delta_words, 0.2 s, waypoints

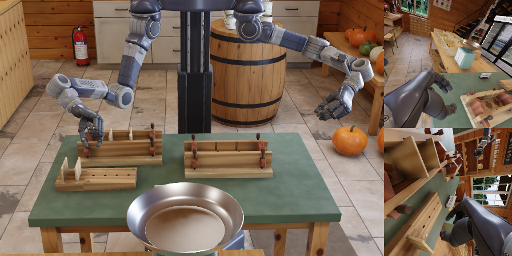R -340 764 1465, 6 76 -64, 100 -1 8, 14, tips 15 27 125, 15 67 126, 7 43 74, -10 40 66, -22 40 59. L 453 683 1550, -78 62 -2, -3 -1 100, 31, tips 15 -24 125, 24 -69 125, 6 -70 125, -10 -40 66, -21 -40 59. Base. Camera 895, 0 43 90, 100 0 0

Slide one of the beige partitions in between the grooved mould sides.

R left 52 down 7 near 14 cw 1 open 1t500500500i500500500m500500500l500500500 L right 0 open 1t500500500i500500500m501499500r500500500l500500500 B500500500
